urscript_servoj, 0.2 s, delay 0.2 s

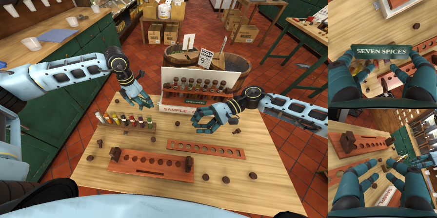R joints 83 61 -100 105 -33 63 123, 380 -93 176, -33 81 -47, 39 58 72, 18, tips 19 -19 130, 19 16 130, -19 16 130, -19 -16 130. L joints 93 53 -92 109 -86 82 -60, 464 169 174, 5 -14 -99, -44 -89 10, 112, tips 18 64 130, 19 -67 129, -19 -25 130, -19 26 130. Torso joints 697. Base. Head 7 52. Camera 128 9 589, 60 7 -79, 12 -99 0
servoj([1.4463, 1.0655, -1.7397, 1.8393, -0.5696, 1.0980, 2.1421]) # right
rq_move(213) # right
set_thumb([0.019, -0.019, 0.130]) # right
set_index([0.019, 0.016, 0.130]) # right
set_middle([-0.019, 0.016, 0.130]) # right
set_ring([-0.019, -0.016, 0.130]) # right
servoj([1.6157, 0.9199, -1.5991, 1.9023, -1.5067, 1.4241, -1.0429]) # left
rq_move(0) # left
set_thumb([0.018, 0.064, 0.130]) # left
set_index([0.019, -0.067, 0.129]) # left
set_middle([-0.019, -0.025, 0.130]) # left
set_ring([-0.019, 0.026, 0.130]) # left
set_torso([0.697])
set_base([0.000, 0.000, 0.0000])
set_head([0.1225, 0.9134])

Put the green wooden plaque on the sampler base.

servoj([1.5090, 0.7001, -1.6120, 1.4689, -0.6201, 1.3972, 1.7248]) # right
rq_move(195) # right
set_thumb([0.019, -0.021, 0.131]) # right
set_index([0.019, 0.021, 0.131]) # right
set_middle([-0.019, 0.021, 0.131]) # right
set_ring([-0.019, -0.021, 0.131]) # right
servoj([1.6174, 0.7808, -1.5938, 2.1518, -1.6838, 1.2688, -0.9268]) # left
rq_move(27) # left
set_thumb([0.018, 0.045, 0.133]) # left
set_index([0.019, -0.038, 0.134]) # left
set_middle([-0.019, -0.026, 0.130]) # left
set_ring([-0.019, 0.027, 0.130]) # left
set_base([0.000, 0.000, 0.0002])
